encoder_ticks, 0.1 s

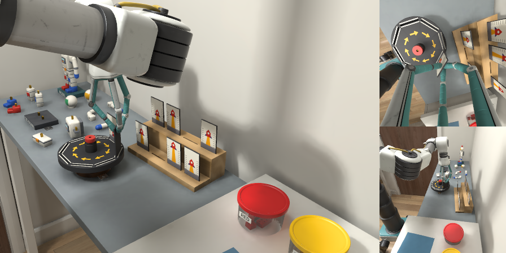R joints 71 9 -90 93 66 -93 136, 540 88 130, 8 -8 -99, 61 -78 11, 0, tips 0 -8 199, 4 3 199, -3 3 199. Torso joints 475. Base. Camera 28 -644 583, 65 61 -45, 69 -72 4
2853,2150,1024,3108,2794,995,3599,0,0,-8,199,4,3,199,-3,3,199,475,0,0,2048

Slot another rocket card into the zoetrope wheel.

2858,2144,1018,3096,2795,1008,3536,17,0,9,193,-14,-8,190,15,-9,189,475,0,0,2048
